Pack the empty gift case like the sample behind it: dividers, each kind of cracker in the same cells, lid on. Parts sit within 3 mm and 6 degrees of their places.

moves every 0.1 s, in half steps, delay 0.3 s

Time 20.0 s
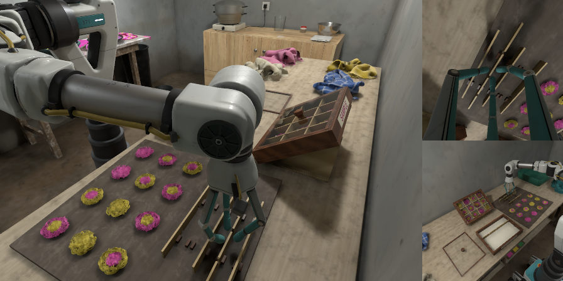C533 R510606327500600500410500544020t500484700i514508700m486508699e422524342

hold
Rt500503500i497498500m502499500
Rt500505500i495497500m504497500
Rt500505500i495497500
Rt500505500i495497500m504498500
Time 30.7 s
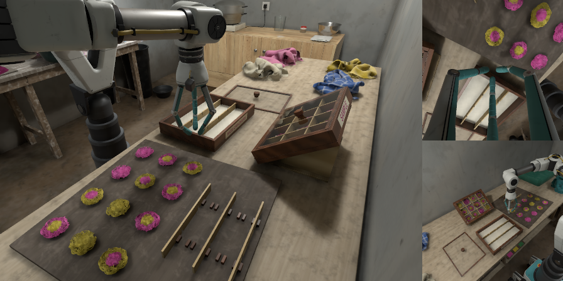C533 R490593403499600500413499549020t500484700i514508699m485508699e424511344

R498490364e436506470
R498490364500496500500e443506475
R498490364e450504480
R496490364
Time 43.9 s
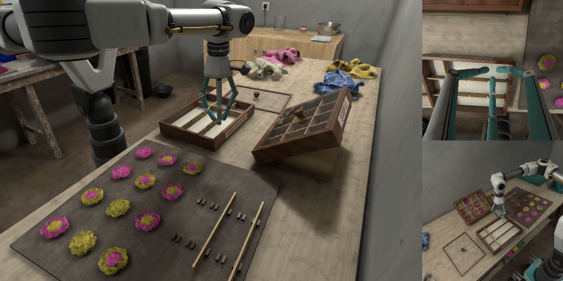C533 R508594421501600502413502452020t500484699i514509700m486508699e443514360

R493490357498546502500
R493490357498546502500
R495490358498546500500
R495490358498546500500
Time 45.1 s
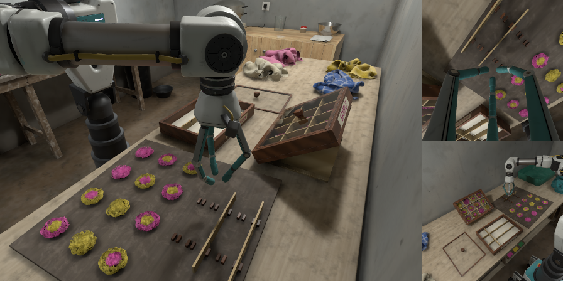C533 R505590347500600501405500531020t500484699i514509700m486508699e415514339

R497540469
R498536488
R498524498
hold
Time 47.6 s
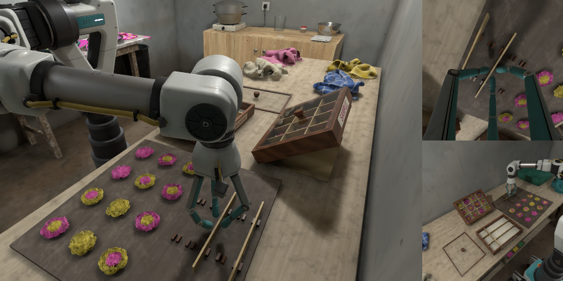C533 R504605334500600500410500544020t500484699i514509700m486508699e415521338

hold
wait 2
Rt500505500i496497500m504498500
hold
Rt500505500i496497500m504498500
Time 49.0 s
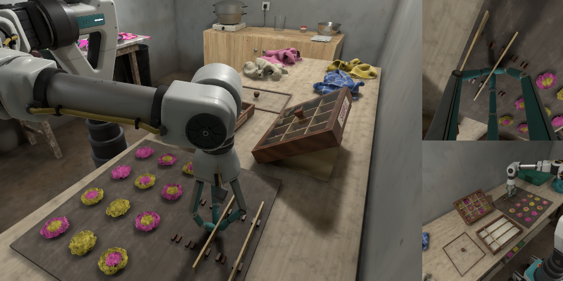C533 R504607334500600500410500544005t500489700i508505700m495504700e415523338

Rt500520492i480487489m519486489
R500488502i481486490
R500472502t500518493i480487490
R498456510500498500500
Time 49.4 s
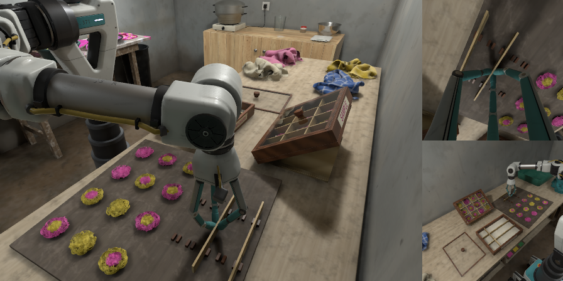C533 R504607334500600500410500544000t500492699i504504699m496504699e415523338

R498444524498494502500m518486490
R497448548498486502500
R496458576498474500500
R495470602498464500500
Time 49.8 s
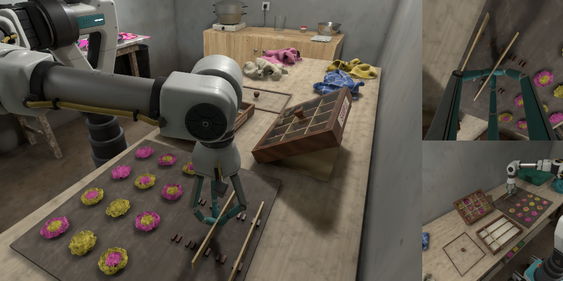C533 R504602335500600500410500543000t500492699i504504699m496504699e415520338

R494478622498456500500
R493482637498452500500
R493482642498450500500m518485490e522484513
R492482644498450500500e530482519
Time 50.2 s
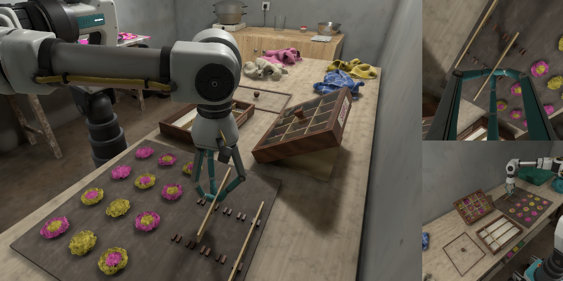C533 R504597349500600499404501527000t500492699i504504699m496504699e415517338

R492482644498450500500
R493482642498450500500
R493482642498450500500
R493480642498450500500
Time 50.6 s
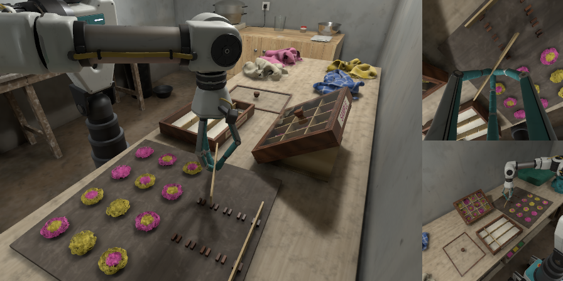C533 R503594369501600497400501502000t500492699i504504699m496503699e418515340

R493482642498450500500
R493482642498450500500m517484490
R493482642498450500500
R493482642498450500500
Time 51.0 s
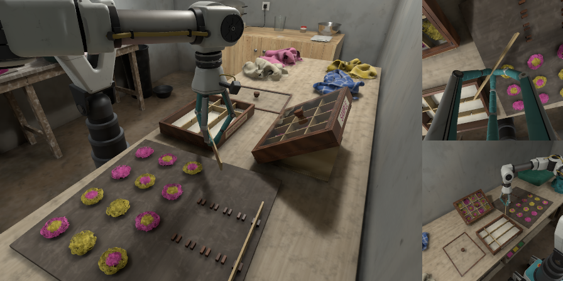C533 R502592392503600496403501474000t500492699i504504699m496503699e425512345

R491482642498450500500e563486562
R491482642498450500500e564480570
R493482642498450500500e564484574
R493482641498452498500
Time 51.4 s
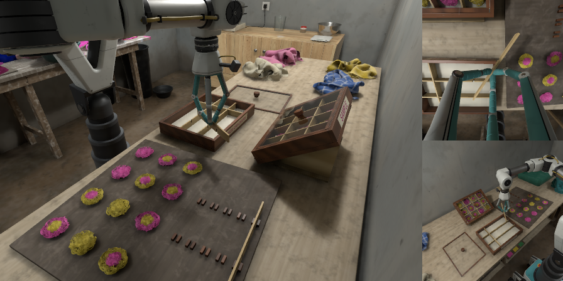C533 R501589415504600496414501448000t500492699i504504698m496503699e435510353

R494484633498454498500
R493492614498460498500
R494506592498468500500
R496522564500478500500
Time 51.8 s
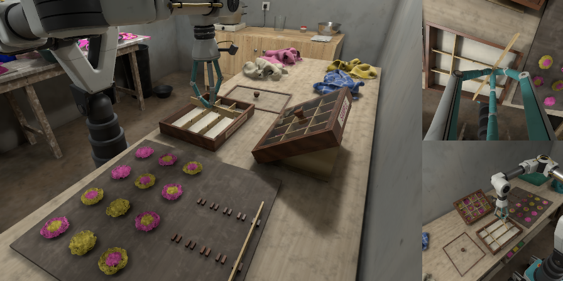C533 R500586440506600495434500425000t500492699i504504698m496503699e448507369

R497536536
R497536518
R497526508m517483490
R499512504500498500500
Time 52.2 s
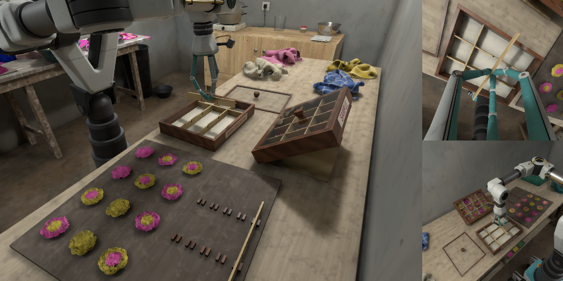C533 R500589452507600495446500416000t500492699i504504698m496503699e454508377

hold
hold
hold
hold
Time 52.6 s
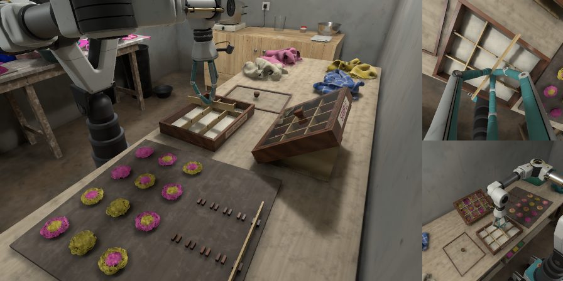C533 R500592453507600496447500415000t500492699i504504698m496503699e454510377

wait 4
R498504502500496500500
R497510504500492498500
R498514502500490498500
R497516504500490498500
R498520502
R500522502500496500500
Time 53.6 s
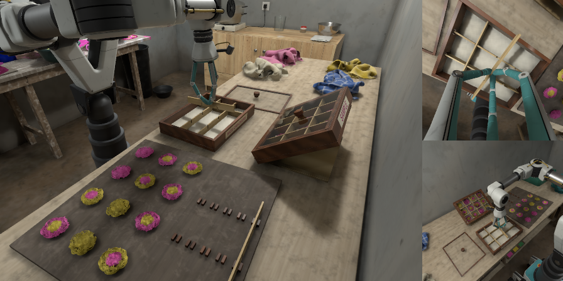C533 R500593453507600496449500414000t500492699i504504698m496503699e454511376

R500520502
R499514504502498502500
R499512504505500507500t501518493m516482490
R502512502508500511500
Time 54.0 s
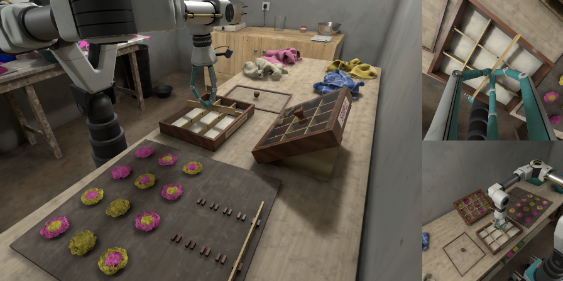C533 R500596453508600497453501412000t500492699i504504698m496503699e455512376

R504512499508500511500
R504512499505500509500
R502516500
R500524502
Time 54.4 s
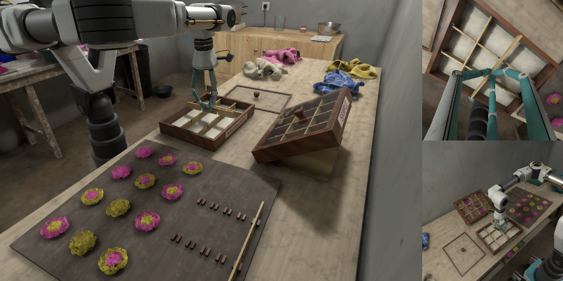C533 R500599453504600500453502412000t500492699i503504698m495502699e455516375

R500528502
R500528502
R500522502t501519493m518484490
R500522502
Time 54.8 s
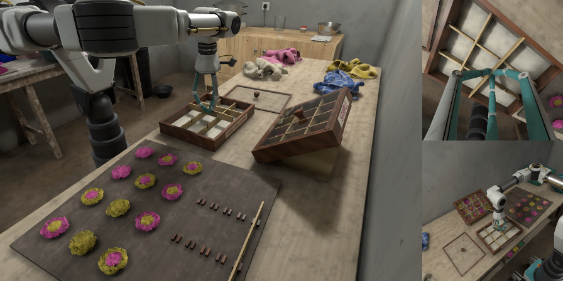C533 R500602453501600501453501412000t500492699i503504698m495502699e455518375

R500520502
hold
Rt501518493m523489489
hold
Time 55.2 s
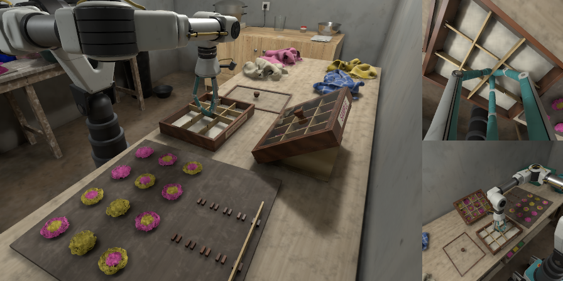C533 R500605453501600501453502412000t500492699i501504698m494502699e455520375

hold
R500500502t501518493
R498498502t501518493
Rt501518493
R498498502t501518493
R498498500500496500500t501518493
R496498497500492500500t501518493
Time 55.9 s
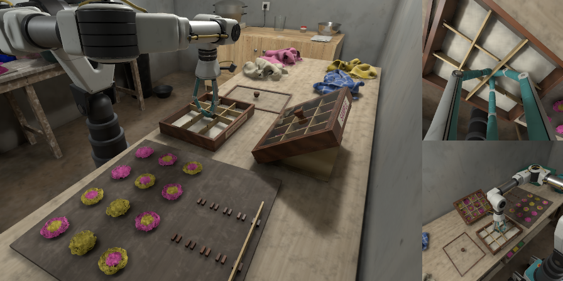C533 R500605453501600501453502412000t500492699i501504698m494502699e455520375

R496498497t501518493
Rt501518493
R498502500t501518493
R500504502t501518493
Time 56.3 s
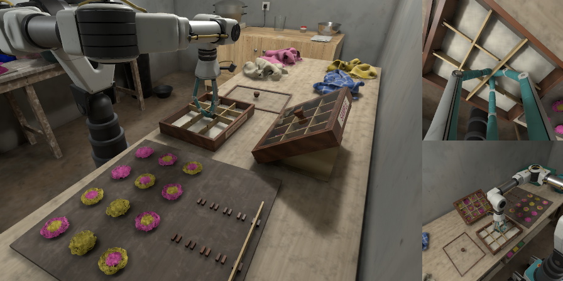C533 R500605452501600502455502411000t500492699i501504698m494502699e455520375

R500508502t501518493
R500510502t501518493
R500512502t501518493
R500514502t501518493
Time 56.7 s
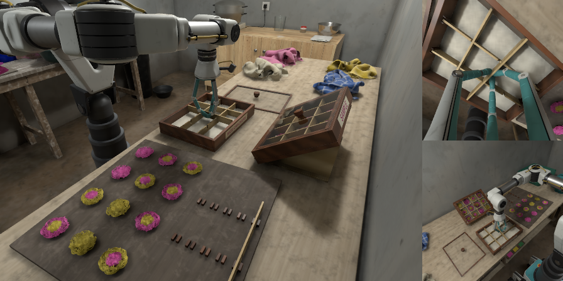C533 R499606452501600502456502410000t500492699i501504698m494502699e455520374

R500516502t501518493
R500520502t501517493
R500520502t501517494
R500520502t501517494
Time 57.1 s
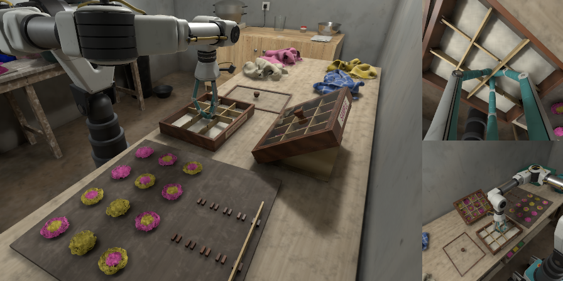C533 R499607452501600502456502410000t500492699i501504698m494503699e455521374

Rt501517494
R498514502t501517494
Rt501517494
Rt501517494
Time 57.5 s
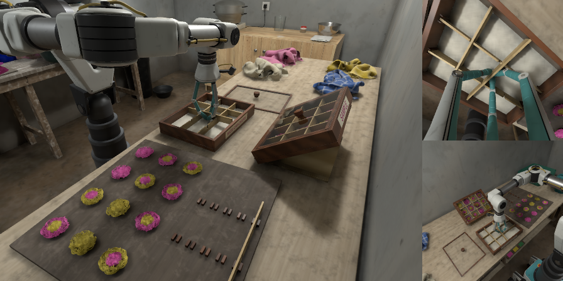C533 R499608452501600502456502410000t500493698i501505698m494503699e455522375

Rt501517494
Rt501517494
R500506502t501517494
R500500502t501517494
R500498502t501517494
R498498502t501517494
Rt501517494
R498498500500496500500t501517494
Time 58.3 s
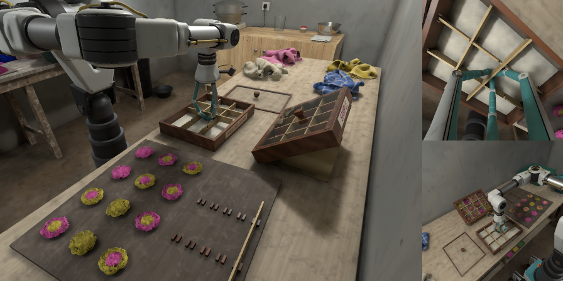C533 R499608452501600502456502410000t500493699i501505698m494503699e455522375

Rt501518493
R500500500500496500500t501518493
Rt501518493
R500504502t501518493
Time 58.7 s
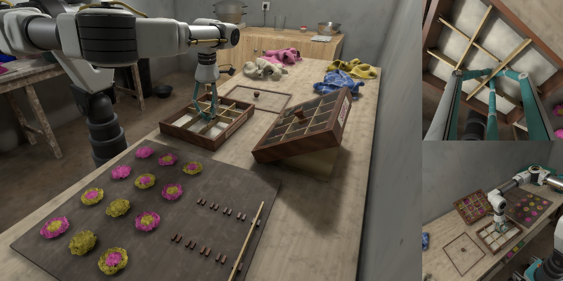C533 R499608452501600502457502410000t500492699i501504698m494503699e455522374

R500506502t501517493
R500510502t501517493
R500512502t501517494
R500516502t501517494
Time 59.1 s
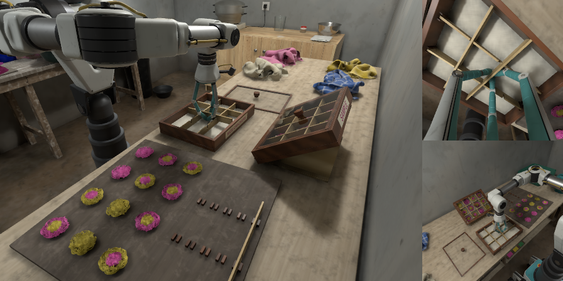C533 R499608452501600502458502409000t500493699i501504698m494503699e455522374

R500518502t501517494
R500520502t501517494
R500520502t501517494
R500522502t501517494m522488490
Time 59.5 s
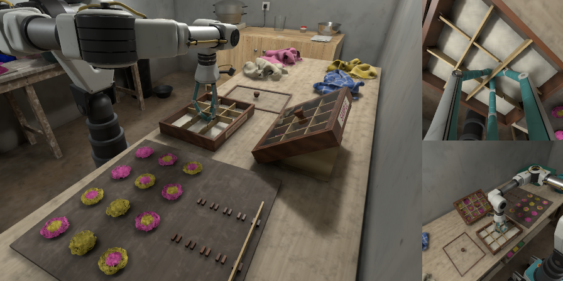C533 R499609452501600502458502409000t500493698i501505698m494503699e455523374

R500524502t500517493
hold
hold
hold
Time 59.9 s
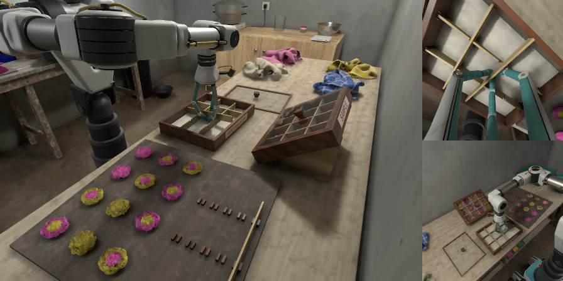C533 R499609452501600502458502409000t500495698i502504697m495501697e455523374

R500508502
R500496502
R499494504
hold
R497494504
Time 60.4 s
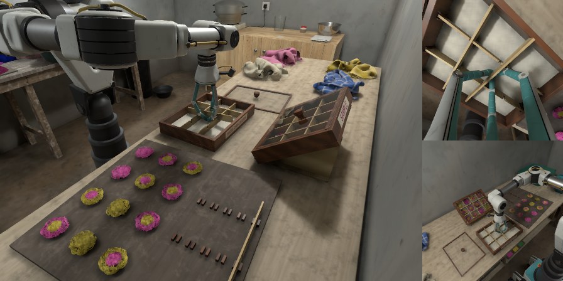C533 R499609452501600502458502409000t500495697i502503697m495501697e455523375

hold
hold
R499496504498502502500t500513495i485489492m519491492
R499498504496504501500t500503498i496495497m508498496
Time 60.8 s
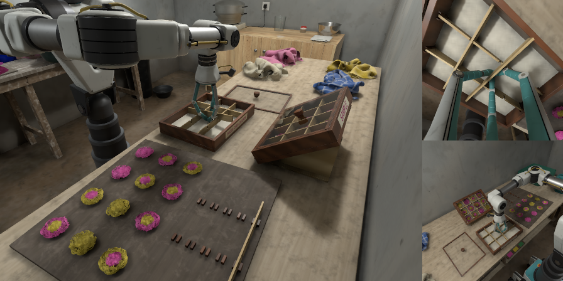C533 R499609452501600501458502409000t500495698i502503698m495501698e455523375

R499498504496508501500t500493501i508502501m495505500
R500496502498510502500t500489502i512505502m491507501
R500496502500514500500t500489502i510504502
R500496502500516500500t500495501i506503501
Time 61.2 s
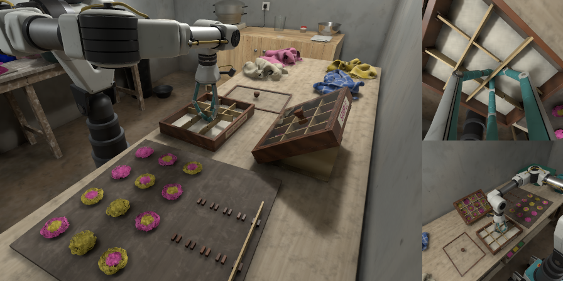C533 R499609452500600500456500410000t500493698i504504698m494502698e455522376

R500496502500518500500i505502501
R500494502500518500500i505502501m498501501
R500492502500516500500i505502501
R500490502500514500500m498501501
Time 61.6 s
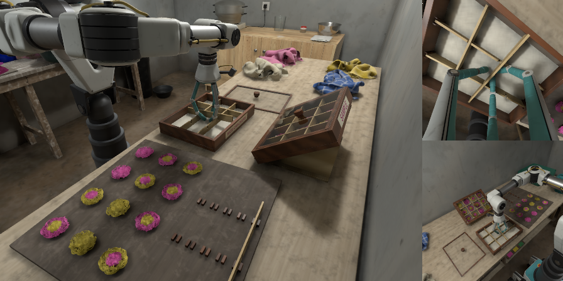C533 R499609452500600500450500413017t500483700i512507699m487508699e455522376

R498488502500510500500
R500486502i499500500
R500486502500504500500i498499500m500499500
R500484502
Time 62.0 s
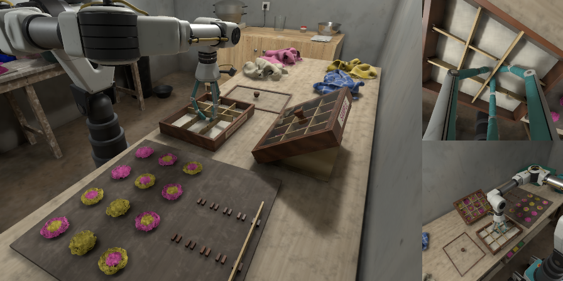C533 R499607452500600500442500418022t500483700i516509700m486509700e455521376

R500482502
R499482504
R499484504
R499486504
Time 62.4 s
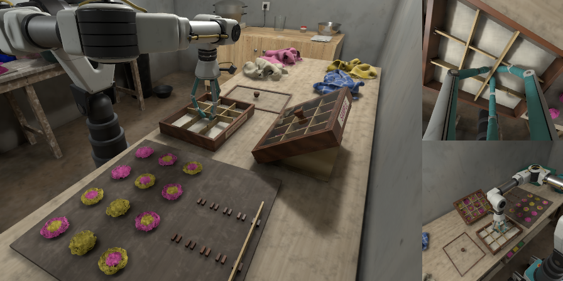C533 R499605452500600500440500420021t500483700i515508700m485508700e455520375

hold
hold
hold
hold
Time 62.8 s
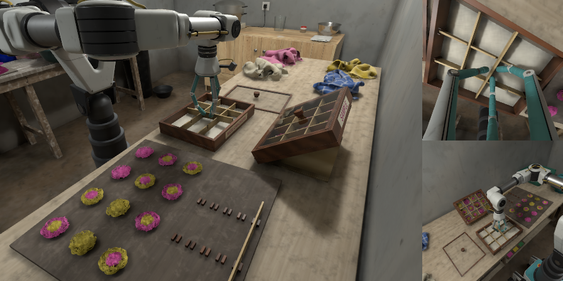C533 R499603452500600500440500420021t500483700i515508700m486508700e455519375

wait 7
R500500502
hold
hold
R500502502498498500500t500505500i495497500m505497500
R500504502498496500500
Rt500505500i495497500m506497500
Rt500505500i495497500m506497500
Rt500505500i495497500m505497500
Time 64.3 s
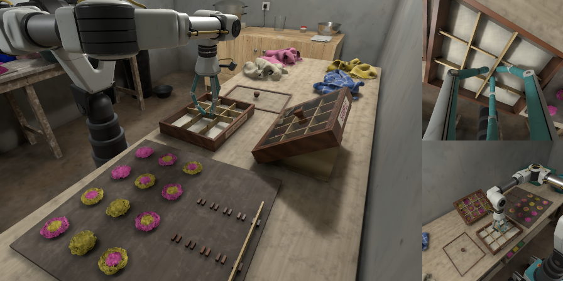C533 R499603452500600500441500420018t500485700i514508700m487507700e455519375

Rt500501500i495497500m502499500
Rt500503499i497498499m503497499
Rt500508497i492495496m509494496
Rt500514495i487491493m515490493
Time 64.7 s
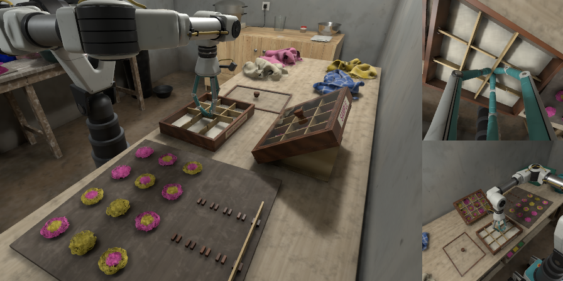C533 R499603452500600500442500419005t500490700i507505700m493504700e455519376

Rt500516494i484489492m518488491
Ri485489492
hold
Rm516489492
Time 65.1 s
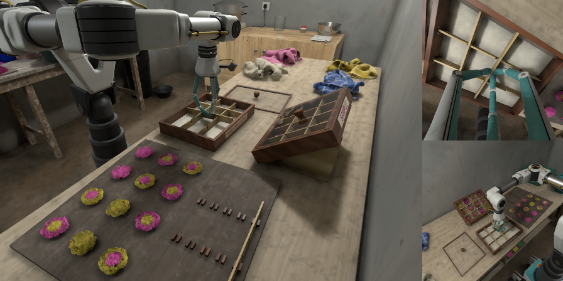C533 R499603452500600500442500419000t500492699i504504699m496503700e455519376

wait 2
R499498504500498500500
R501498504500496500500
R501498506500494500500
R501500506500494500500i486488493m515488492
R501500506500494500500i484490492m517489491
R501500506500494500500
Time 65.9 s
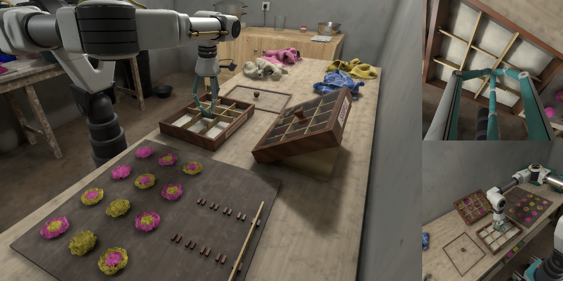C533 R499603452500600500443500418000t500492699i504503699m496503700e455519376

R501500506500494500500
R501498504500494500500
R499498504
R499500504
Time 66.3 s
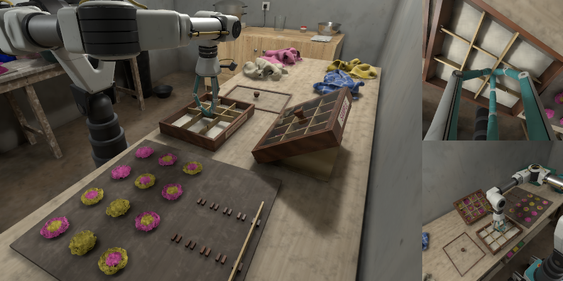C533 R500604452500600500446500416000t500492699i504503699m496503699e456519376

hold
R500502502
hold
hold
